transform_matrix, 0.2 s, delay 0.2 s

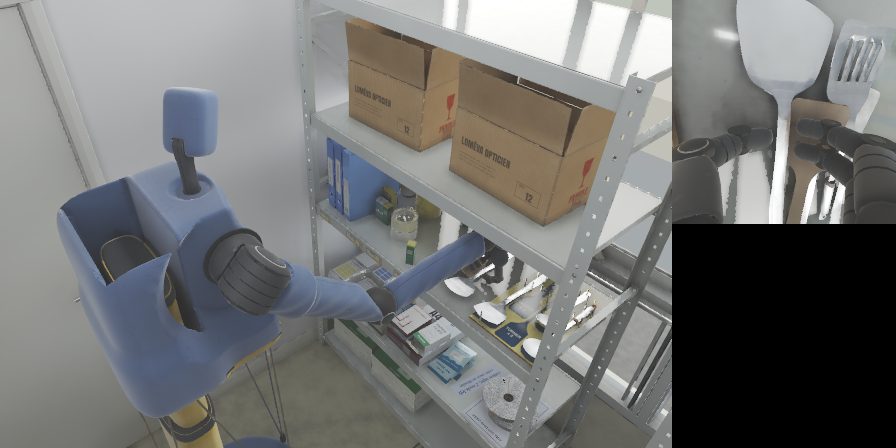R 969 -228 1023, -3 32 -95, 0 95 32, 25, tips 0 -25 158, 15 23 161, -15 23 160. Base. Camera -280 -1053 2371, 46 64 -62, 80 -60 -3
matrix: -0.999 -0.001 -0.032 0.969 -0.011 0.949 0.315 -0.228 0.030 0.316 -0.948 1.023; gripper: 0.025; thumb: 0.000 -0.025 0.158; index: 0.015 0.023 0.161; middle: -0.015 0.023 0.160
base: 0.000 0.000 0.000

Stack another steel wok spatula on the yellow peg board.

matrix: -1.000 -0.002 -0.030 0.969 -0.011 0.954 0.299 -0.236 0.028 0.299 -0.954 1.015
